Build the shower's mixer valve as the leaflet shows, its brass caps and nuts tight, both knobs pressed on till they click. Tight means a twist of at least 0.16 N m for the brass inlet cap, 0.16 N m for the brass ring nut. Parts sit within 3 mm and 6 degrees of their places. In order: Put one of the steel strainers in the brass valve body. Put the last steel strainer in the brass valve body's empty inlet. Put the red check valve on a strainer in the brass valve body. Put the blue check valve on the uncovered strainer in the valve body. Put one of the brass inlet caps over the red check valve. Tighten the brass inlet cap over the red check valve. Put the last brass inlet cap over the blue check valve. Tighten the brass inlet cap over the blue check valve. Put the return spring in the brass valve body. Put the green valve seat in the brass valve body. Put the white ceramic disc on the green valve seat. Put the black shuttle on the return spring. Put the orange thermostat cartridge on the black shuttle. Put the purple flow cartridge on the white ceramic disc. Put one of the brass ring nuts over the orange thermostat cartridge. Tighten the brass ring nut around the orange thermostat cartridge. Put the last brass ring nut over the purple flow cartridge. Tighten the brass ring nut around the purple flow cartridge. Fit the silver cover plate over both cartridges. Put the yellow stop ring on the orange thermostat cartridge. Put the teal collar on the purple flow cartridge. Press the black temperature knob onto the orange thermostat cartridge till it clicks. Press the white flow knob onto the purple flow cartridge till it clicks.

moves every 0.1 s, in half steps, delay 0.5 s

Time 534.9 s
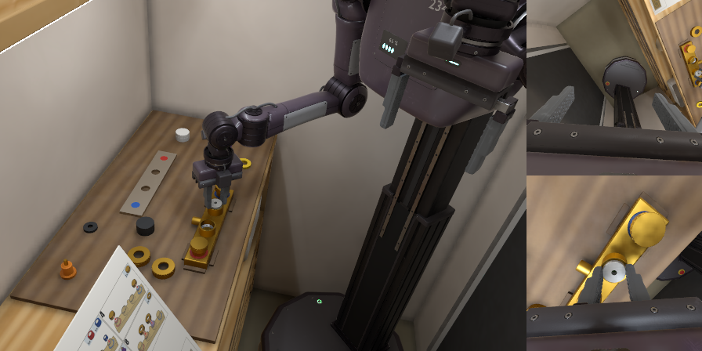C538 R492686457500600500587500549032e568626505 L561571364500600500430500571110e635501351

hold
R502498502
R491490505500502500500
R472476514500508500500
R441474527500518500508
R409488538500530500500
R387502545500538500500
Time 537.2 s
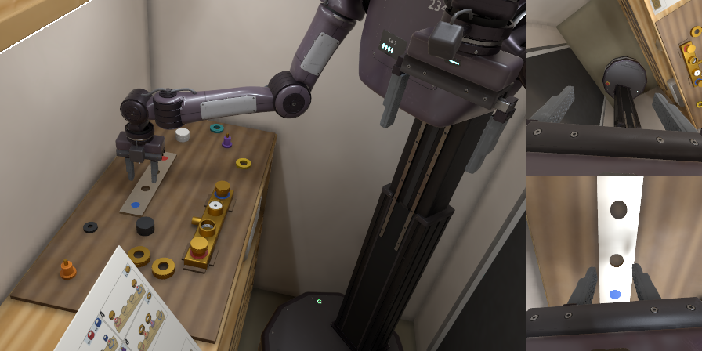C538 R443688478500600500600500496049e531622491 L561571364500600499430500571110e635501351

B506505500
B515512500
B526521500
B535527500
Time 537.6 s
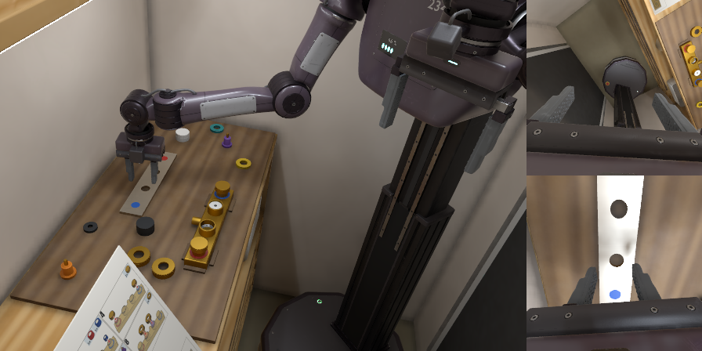C538 R443688477500600500600500496049e531622490 L561571364500600499430500571110e635501351

B541532500
B543534500
B542533500
B537530500
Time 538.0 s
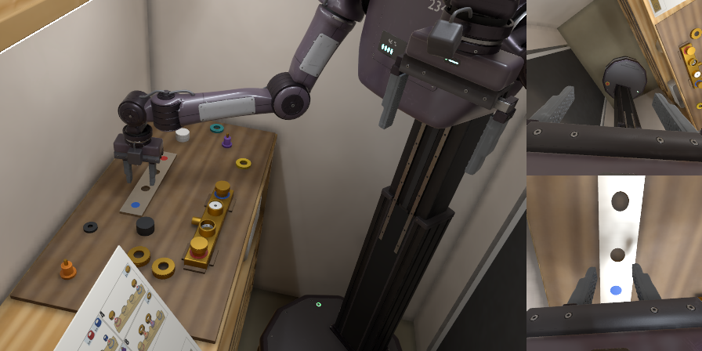C538 R441688474500600500600500496049e530622487 L560570361500600499430501571110e634501347

B530524500
B521517500
B511508500
hold
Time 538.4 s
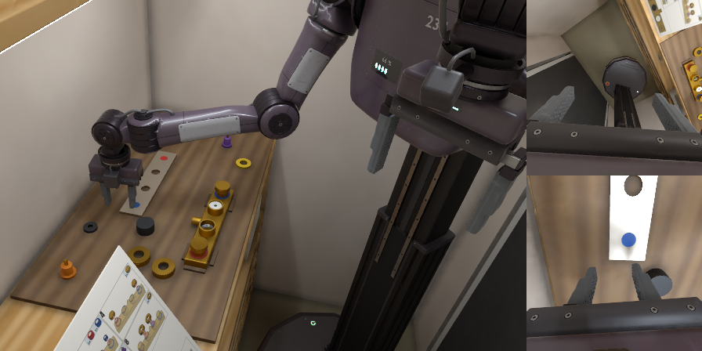C538 R433689449500600501600500496049e523622466 L551571335500600500430500571110e627501327

hold
hold
hold
hold
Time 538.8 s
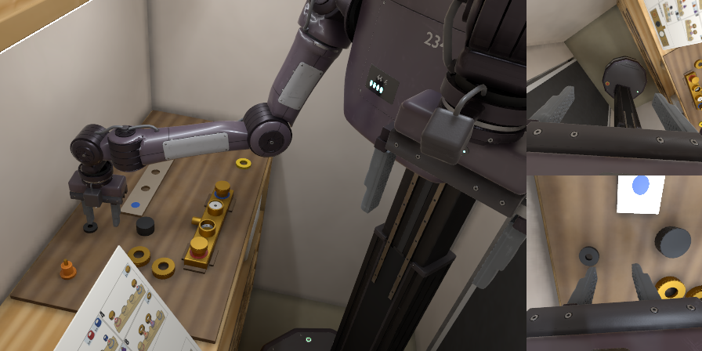C538 R429688435500600501600500496049e518622450 L547571321500600500430500571110e622501310

hold
R502498498
hold
hold
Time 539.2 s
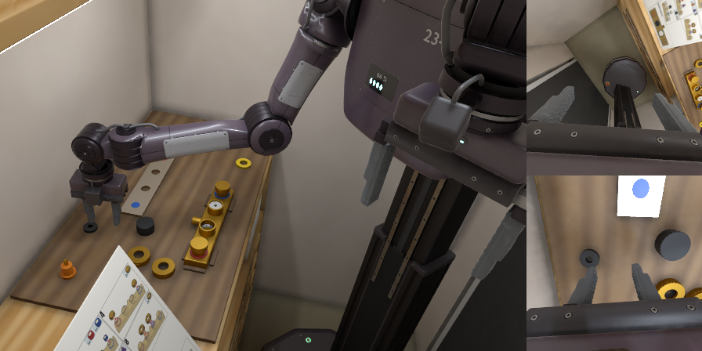C538 R429688437500600500600500496049e518622449 L547570323500600499430501571110e622501309

R501498504
R487494508500504500500
R472494514500510500500
R462512518500514500500
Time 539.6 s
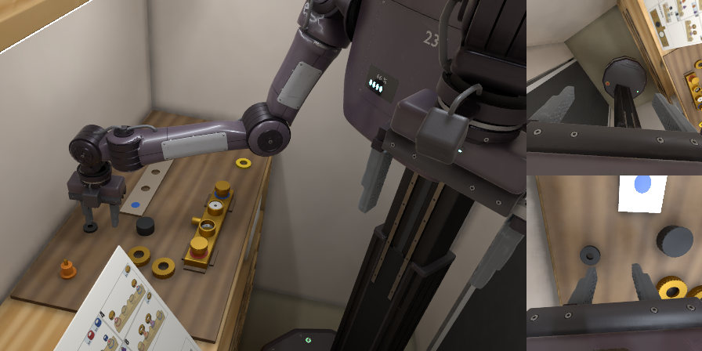C538 R428688435500600500600500496049e517622449 L547571322500600500430500571110e621501309

R462530520500514500500
R480522513
hold
R502496502
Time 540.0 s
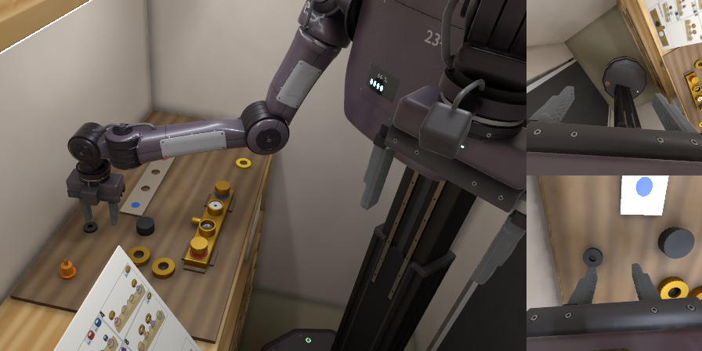C538 R426688437500600500600500492049e514621448 L547571322500600499430500571110e621501309

hold
R502500500
R498506500
R494512501 L500500500
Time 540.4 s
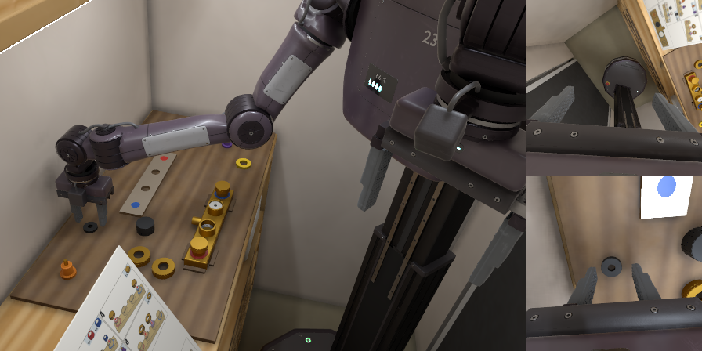C538 R420692439501600500599500486049e508617447 L547571322500600499430501571110e621501309

R496516501
R500516502
R502510502
R502504500500502502479
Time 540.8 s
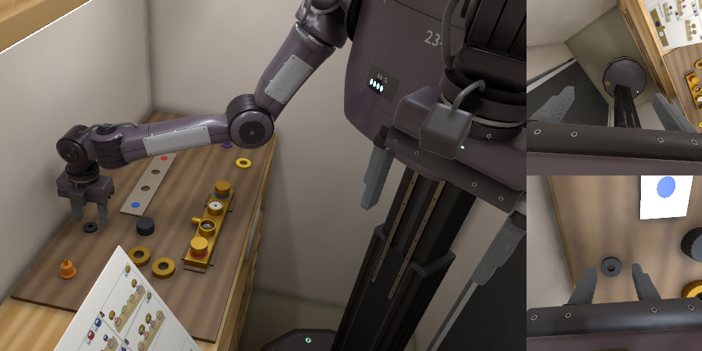C538 R420693439500600500599500486049e507617447 L547571322500600499430500571110e621501309

R504502499
R504500501500500500500
hold
hold
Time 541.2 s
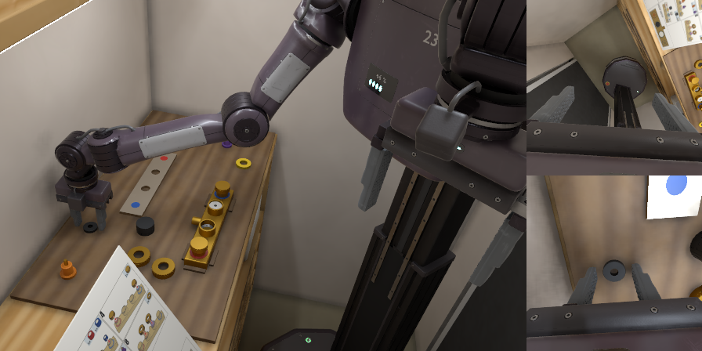C538 R419696440500600500599500486049e506616447 L547571322500600499430500571110e621501309

hold
R504494499
R514476500498498500500
R530460500500494500495
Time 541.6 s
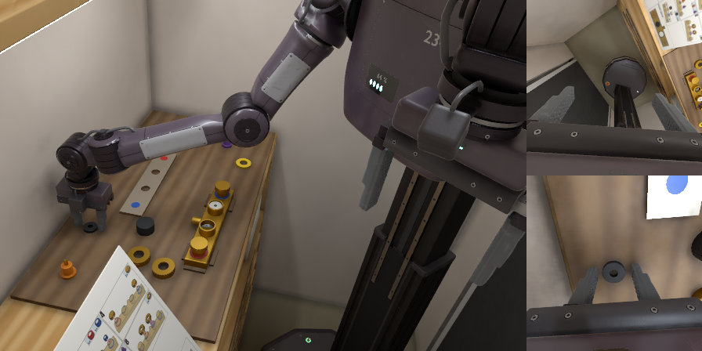C538 R419697440500600500599500486040e506616447 L547571322500600499430500571110e621501309

R565456501500488500500
R599462500500484500500
R615472501500482500500
R619480499500480498500
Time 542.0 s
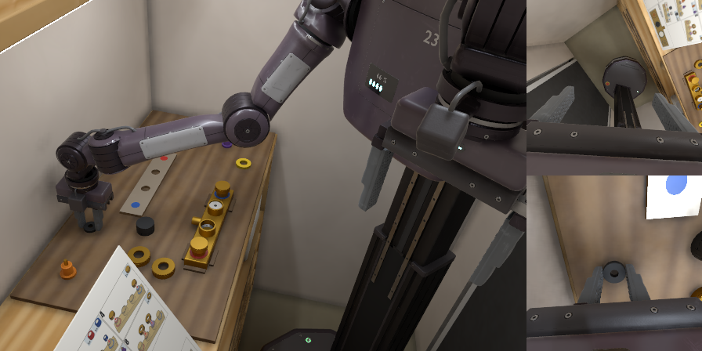C538 R420696439500600500599500486031e506616447 L547571322500600499430500571110e621501309

R619486499500478498500
R617488499500476498500
R617486499500476498500
R617486501500478498500
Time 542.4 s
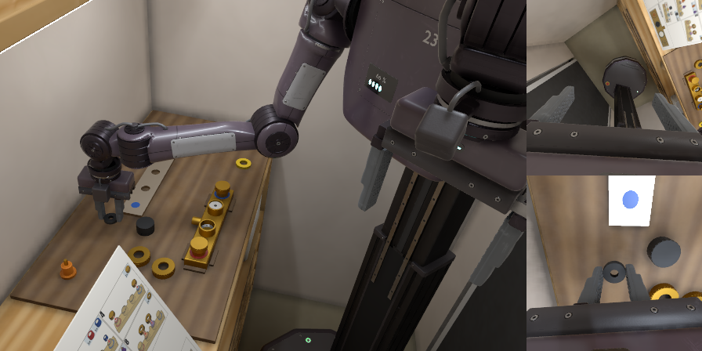C538 R435687439499600500600501495031e522624450 L547571322500600499430501571110e621501309

R613488501500482500500
R605490501500486500500
R579500500500490498500
R549508501
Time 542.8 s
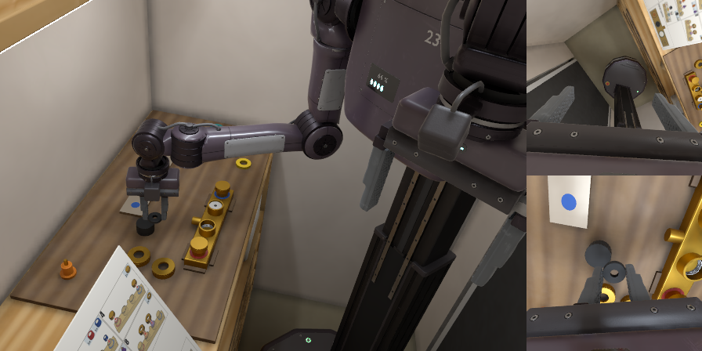C538 R464683439499600500599501515031e552627459 L547571322500600500430500571110e621501309

R522506501
R506502501500498500500
hold
R502500502500500500500
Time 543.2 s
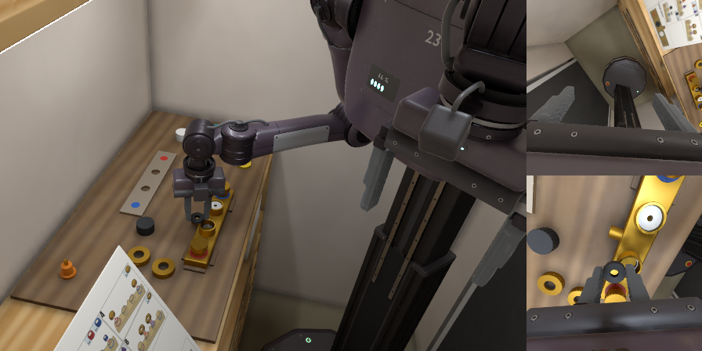C538 R485681439499600500597501525031e568622466 L547571322500600500430500571110e621501309

hold
R501500504
R499506504
R499510504
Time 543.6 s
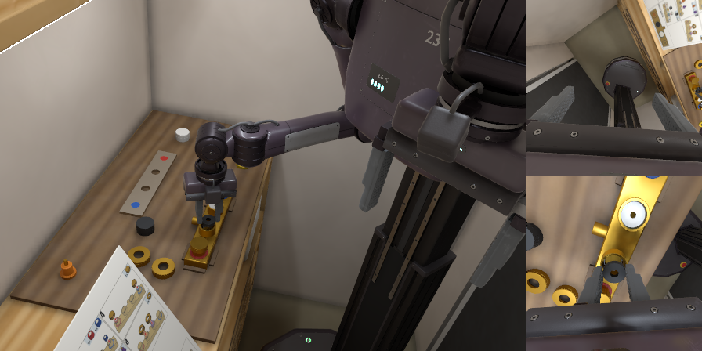C538 R489682439500600500596500527031e574620468 L547571322500600500430500571110e621501309

R499512504
R500514502
R500510502
R500506502
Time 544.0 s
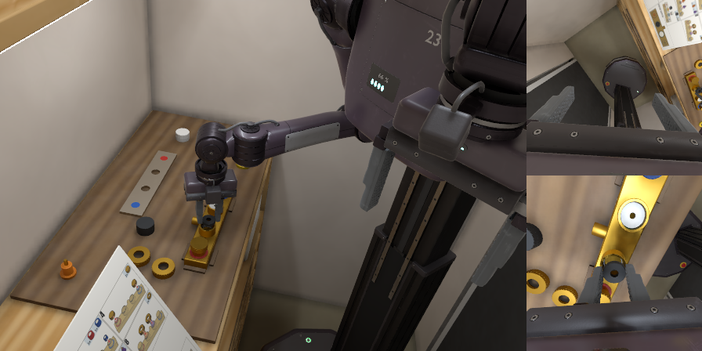C538 R489683439500600500596500527031e574620468 L547571322500600499430500571110e621501309

hold
hold
hold
hold
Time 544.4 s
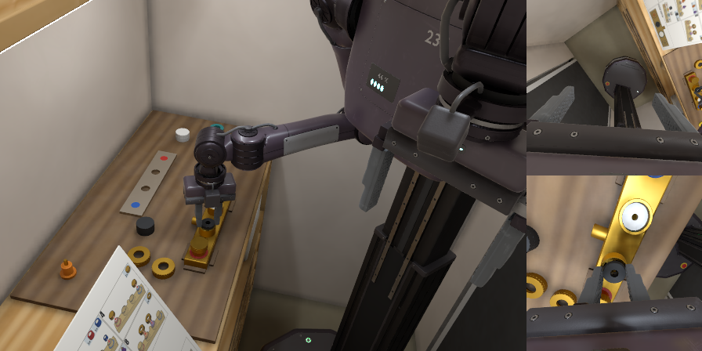C538 R489685439500600500596500527031e574620466 L547571322500600500430500571110e621501309

R500500502500500500510
hold
hold
hold
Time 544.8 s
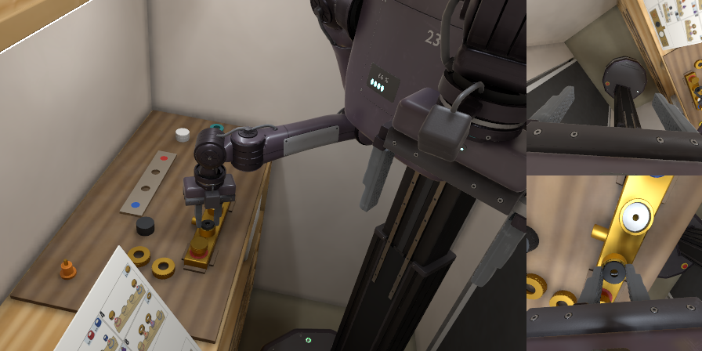C538 R489686439500600500596500527031e574620466 L547571322500600500430500571110e621501309

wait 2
R498498500
R483488492
R461478482500500500497
R431482468500498500500
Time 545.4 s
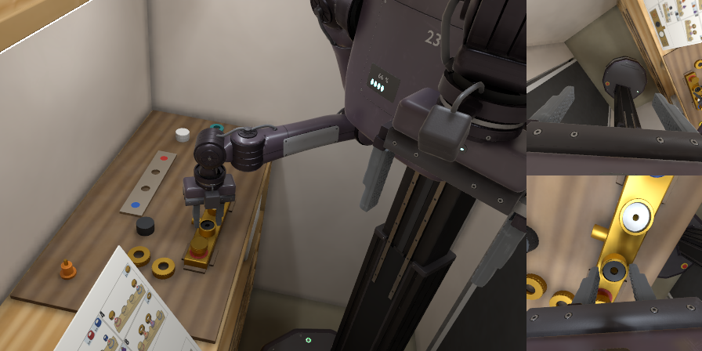C538 R489686439500600500596500527041e574620466 L547571322500600500430500571110e621501309

R404490454500496500500
R391494447500496500500
R389494446498496500500
R393496447498494502500
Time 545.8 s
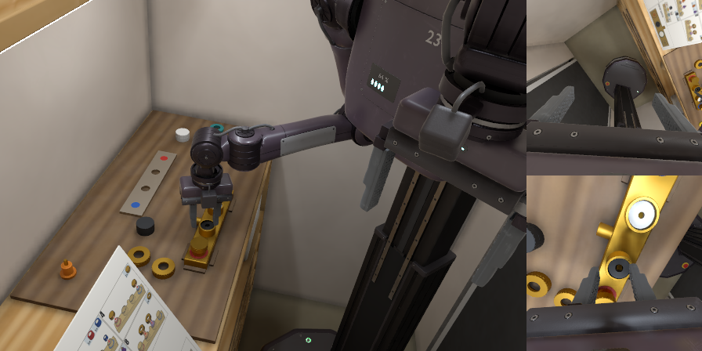C538 R484684437500600500596500527041e569622466 L547571322500600499430500571110e621501309

R393496447500494502500
R393496447500496502500
R393494447498496502500
R393496449498496500500
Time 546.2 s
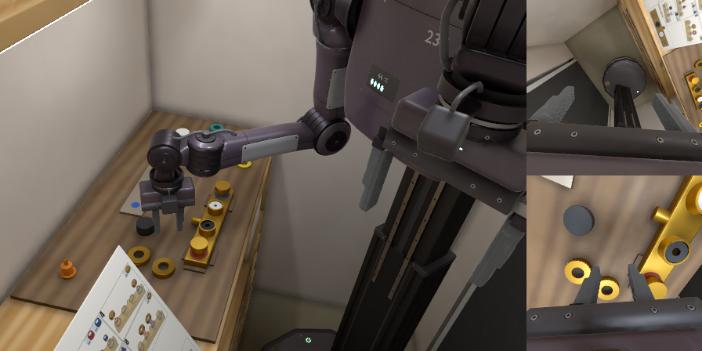C538 R461683426501600500596499530038e545627458 L547571322500600499430500571110e621501309

R400500452
R424506463500498502500
R452510477e444460478
R480508491e473478492
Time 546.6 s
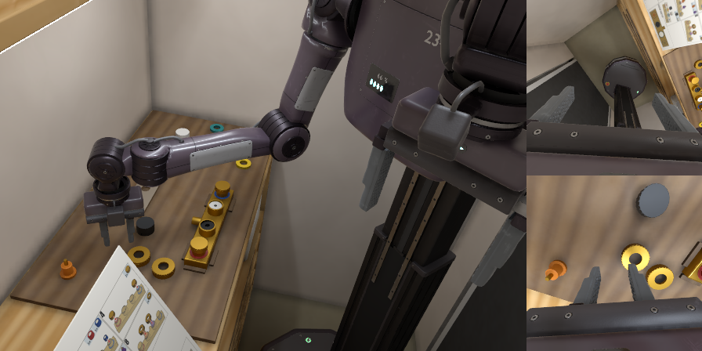C538 R437682413500600500594500533038e521623446 L547571322500600499430500571110e621501309

hold
hold
hold
hold
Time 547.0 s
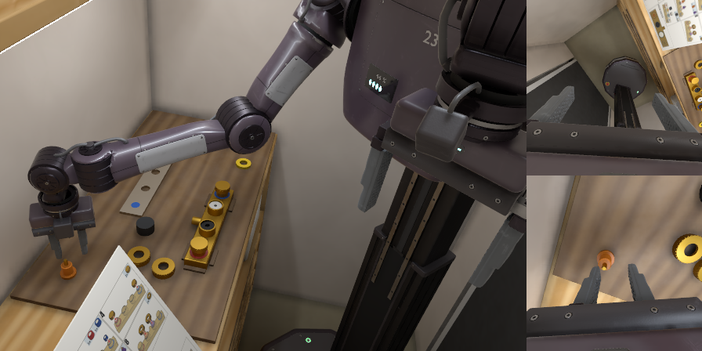C538 R420683405501600501594499535038e505614437 L547571322500600499430500571110e621501309

hold
R500510500
R498522500
R498528500
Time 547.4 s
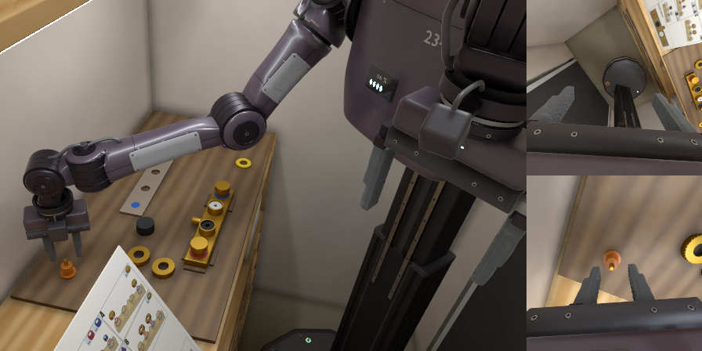C538 R419684405500600500594500535038e502612437 L547571322500600499430500571110e622501309

R500528500
R500526502
R502524502
R502516502
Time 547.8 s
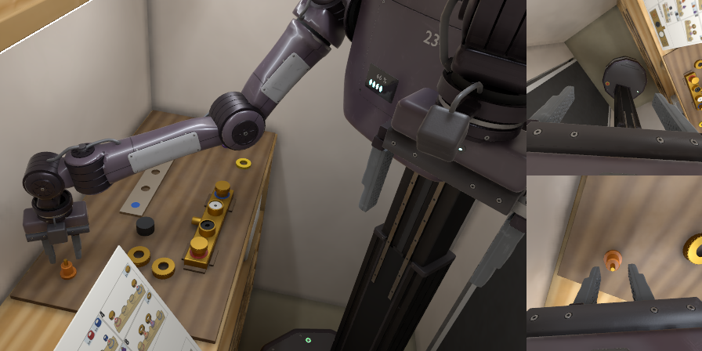C538 R418686404500600500594500535038e502611436 L547571322500600499430500571110e621501309

R502510502498500500479
hold
hold
hold
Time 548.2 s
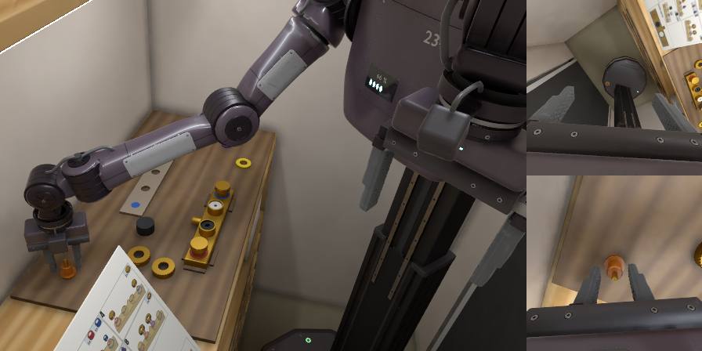C538 R418692404500600500594500535038e499608435 L547571322500600499430500571110e621501309

hold
hold
R507496503
R525482506500498500494
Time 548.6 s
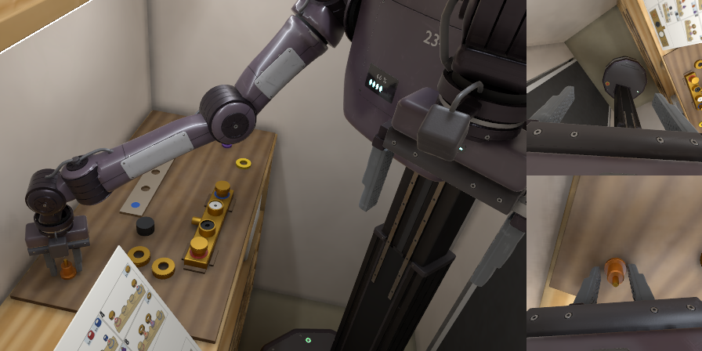C538 R418695404500600500594500535033e497607434 L547571322500600499430500571110e621501309

R548466511500494500500
R575462517500492500500
R598464520500490500500
R612468522502486500500
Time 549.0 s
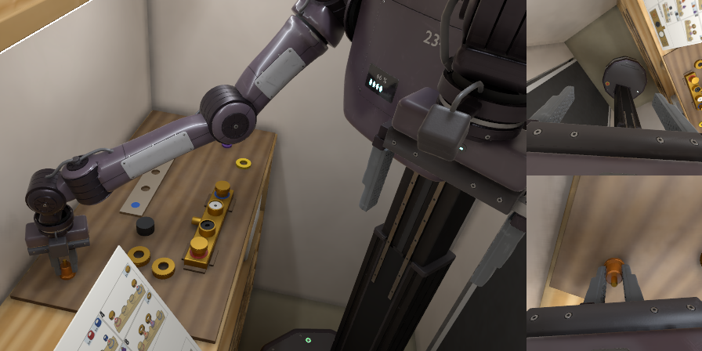C538 R418694404500600500594500535021e498607435 L547571322500600499430500571110e621501309

R618470521502484500500
R621472523500484498500
R621472525500484498500
R619472525500486498500
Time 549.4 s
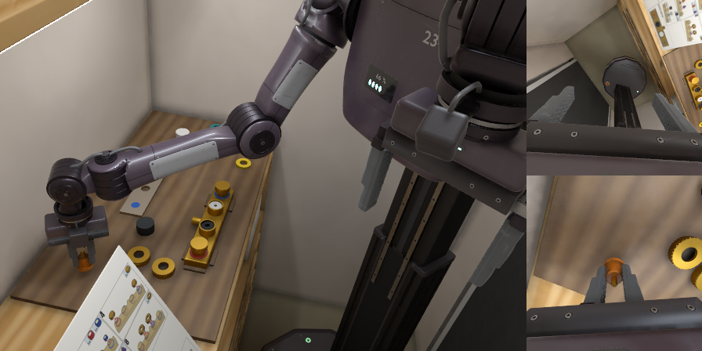C538 R430688407499600499592501539021e511617439 L547571322500600500430500571110e621501309

R615474523500488498500
R594484520502490498500
R565496515502494500500
R535502507
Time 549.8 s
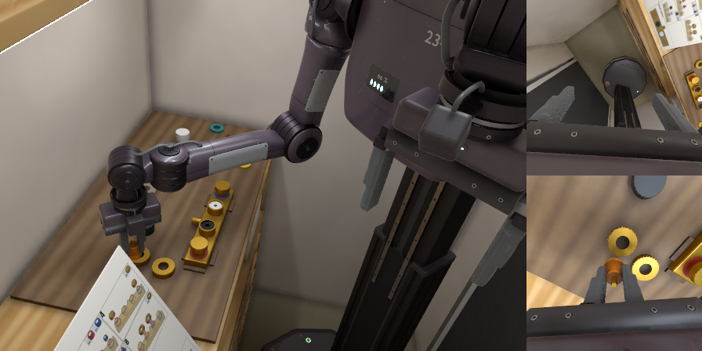C538 R459681412499600500586501551021e539627455 L547571322500600500430500571110e621501309

hold
hold
R500500502
hold
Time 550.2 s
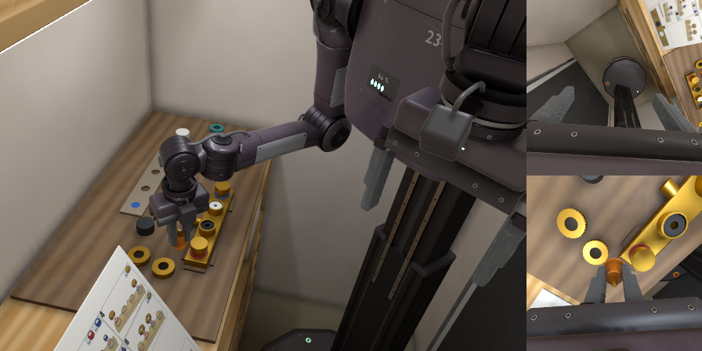C538 R479677416499600500582501557021e553626466 L547571322500600500430500571110e621501309

hold
R503498504
R503498504
hold
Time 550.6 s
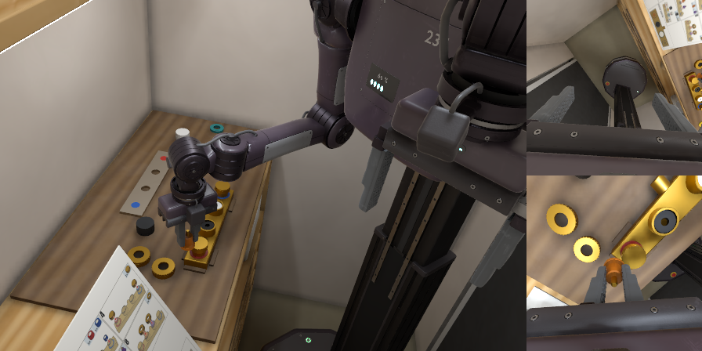C538 R480677416500600500582500557021e554626467 L547571322500600500430500571110e621501309

hold
B500500498
B499502487
B498506469
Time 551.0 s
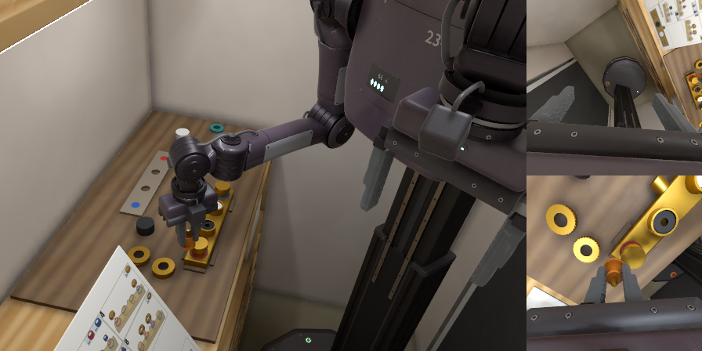C538 R480677416499600500582500557021e555626467 L547571322500600499430500571110e621501309

B497509453
B497511444
R502498501 B497511442
B497510447
B497507459
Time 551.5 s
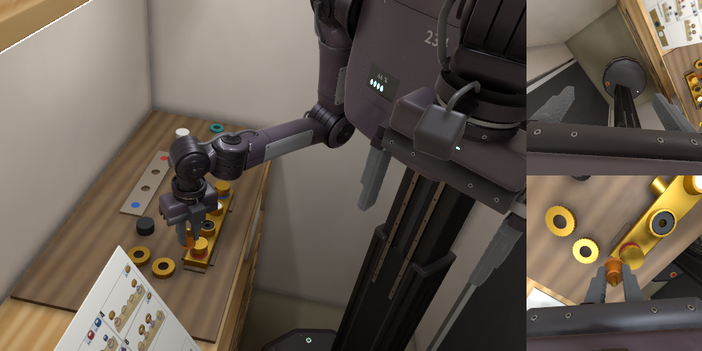C538 R480677418500600500583500555021e556626468 L546571322500600500431500572110e620501308

B498504476
hold
hold
hold
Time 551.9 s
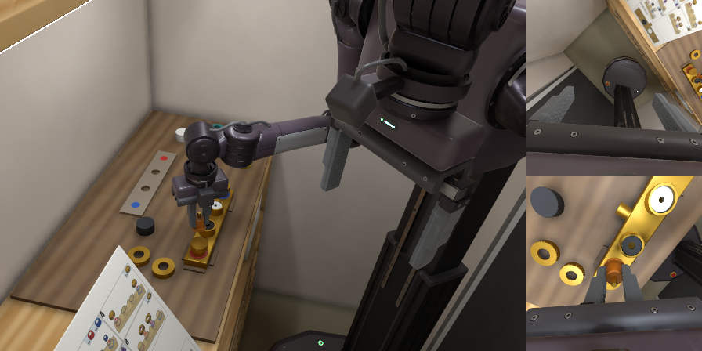C538 R486677434500600500592500539021e570626469 L533571328500600500445500584110e601501301

hold
hold
hold
R504508498
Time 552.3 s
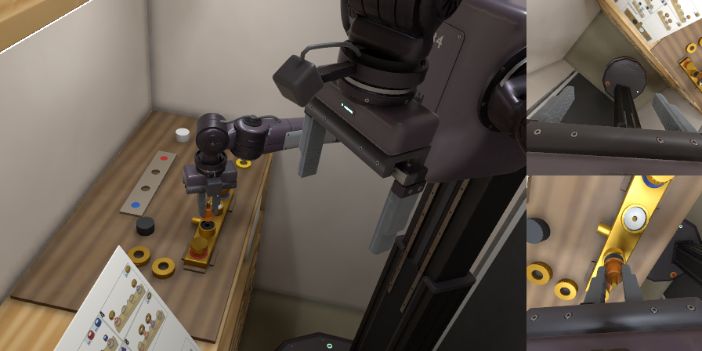C538 R489677439500600500594500534021e574626470 L529571331500600499450500587110e597501300

R504520498
R504524498
R502522499
R503518501
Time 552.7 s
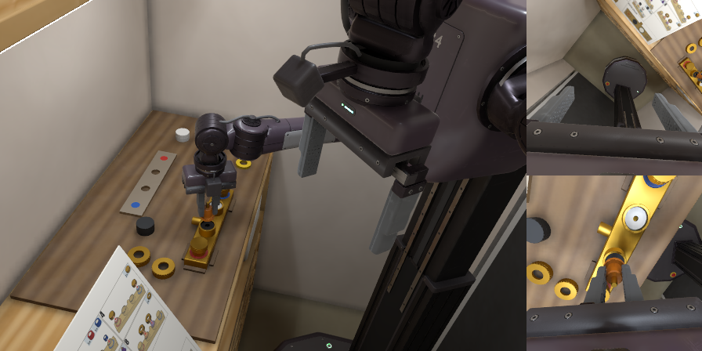C538 R488677439500600500594500534021e574626470 L529571331500600500450500587110e597501300

R501510502
R501504502
hold
hold
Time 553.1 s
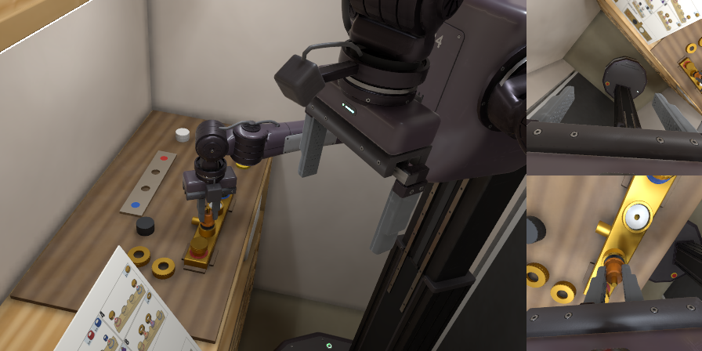C538 R489682439500600500594500534021e574626469 L529571331500600500450500587110e597501300

hold
hold
hold
hold
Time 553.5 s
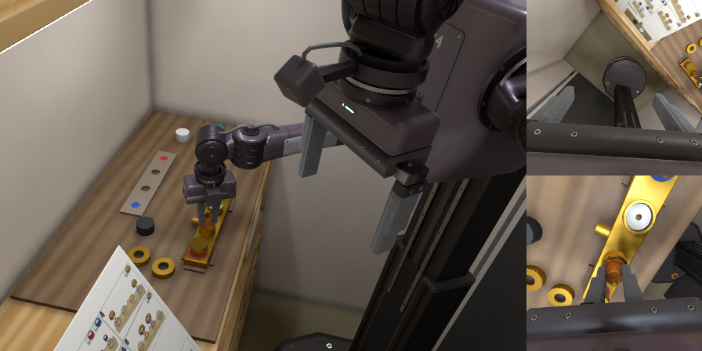C538 R489684439500600500594500534021e574626468 L529571331500600500450500587110e597501300

R501500502500500500510
hold
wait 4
R501484502
R503460501
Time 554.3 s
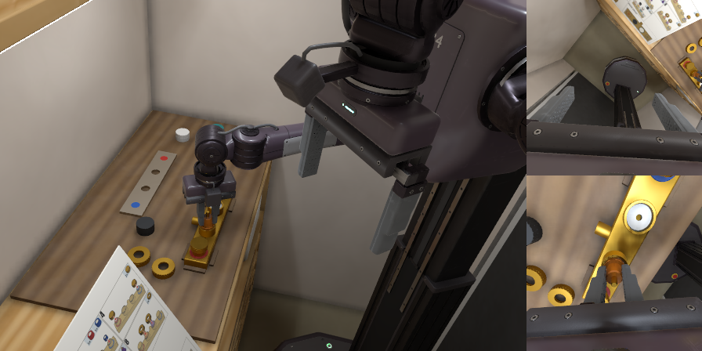C538 R489684439500600500594500534021e574626468 L529571331500600500450500587110e597501300

R503440507500504500507
R503428523500512500500
R503436549500524500500
R506460580500534500500
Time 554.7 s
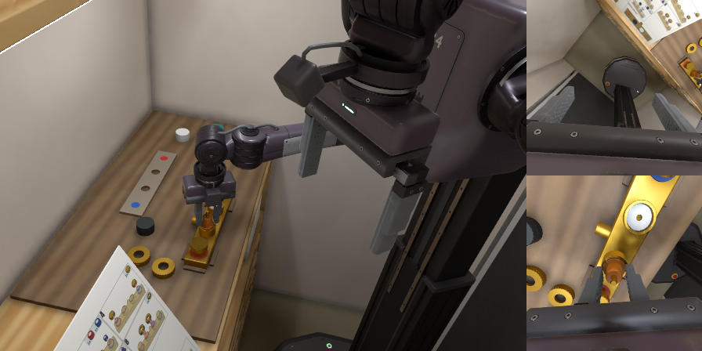C538 R489684439500600500594500534031e574626468 L529571331500600500450500587110e597501300

R507482603500544500500
R507498612500552500500
R508506614500556500500
R508510614500558500500
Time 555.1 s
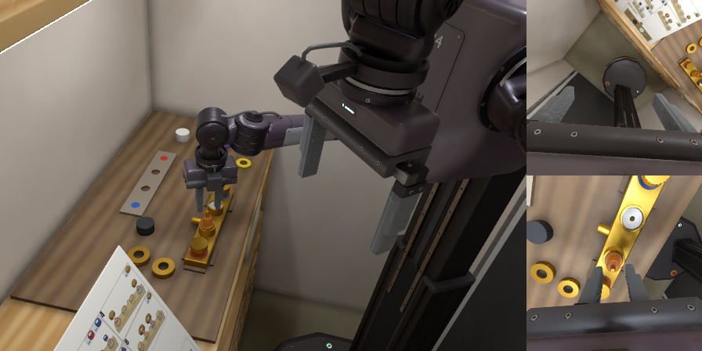C538 R489672441499600500595500530031e573625471 L529571331500600500450500587110e597501300

R508510614500558500500
R508508614500558500500
R506508615502556499500
R506510617502552499500
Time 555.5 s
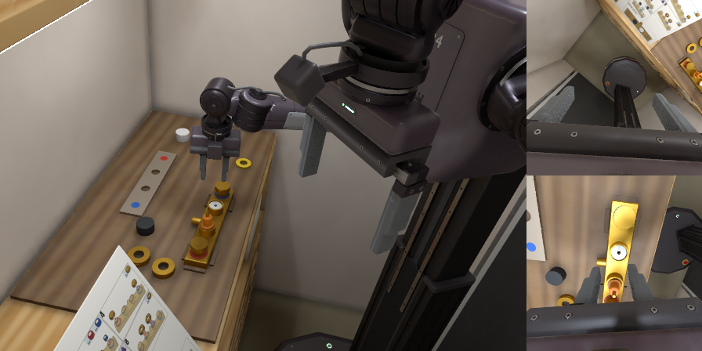C538 R490666461499600500600501498038e578624471 L529571331500600500450500587110e597501300

R507510619502542499500
R509508618500532500500
R507508619500520500500
R506510617
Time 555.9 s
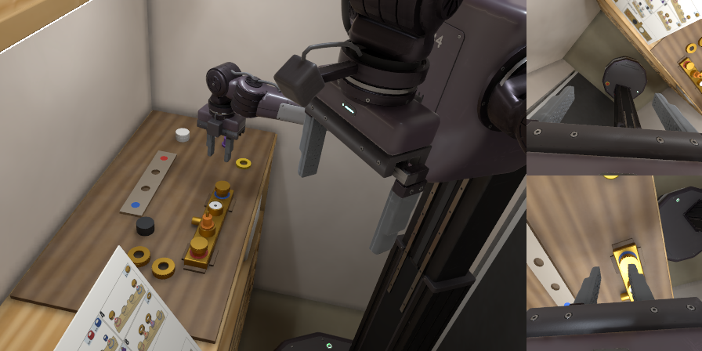C538 R491669489499600499587500450038e575625467 L529571331500600500450500587110e597501300

R506520611
R507536597503500501500
R505548574
R504552540
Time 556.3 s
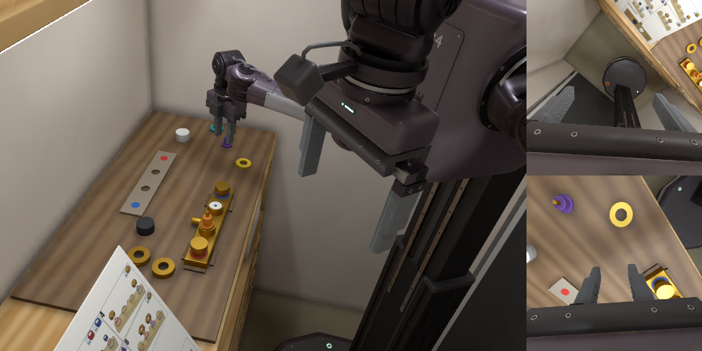C538 R493670512500600499570500428038e568627468 L529571331500600499450500587110e597501300

R502540514
R503518501
hold
R502498499
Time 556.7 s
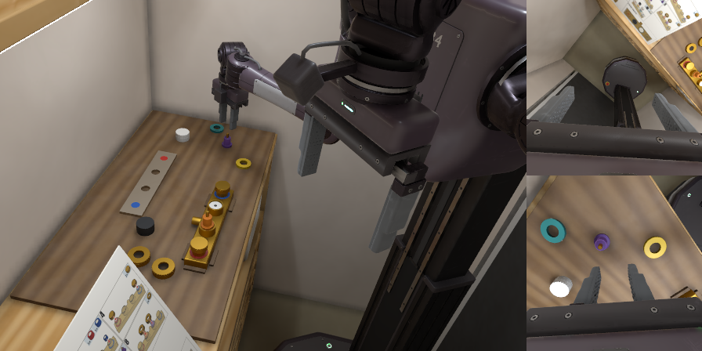C538 R494676536500600499567500426038e555626473 L529571331500600499450500587110e597501300

hold
R502506499
R502516499
R501526497
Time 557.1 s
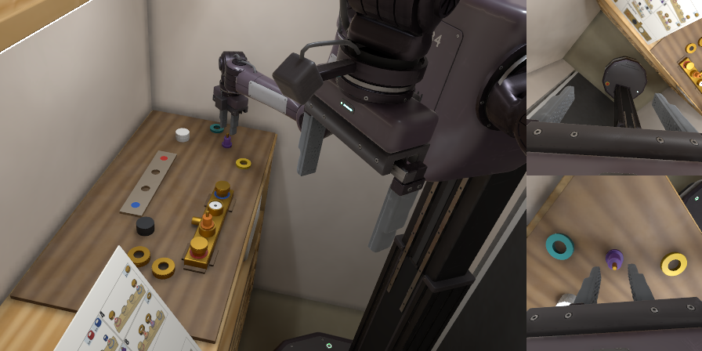C538 R494684541500600500567500426038e550626473 L529571331500600499450500587110e597501300

R502530499
R502530499
R502526499
R502520499
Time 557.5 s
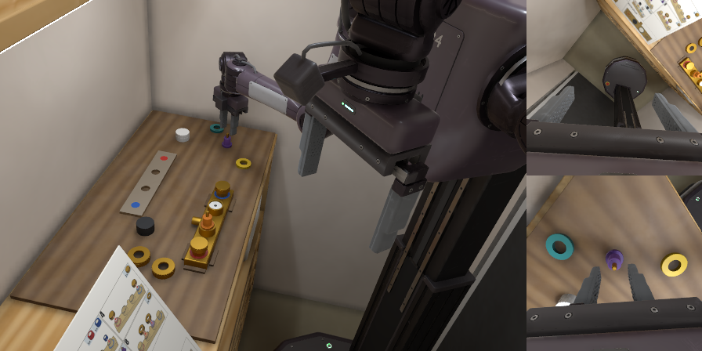C538 R494685541500600500567500426038e549626472 L529571331500600499450500587110e597501300

R502512499
R502506499500500500480
hold
R503498501
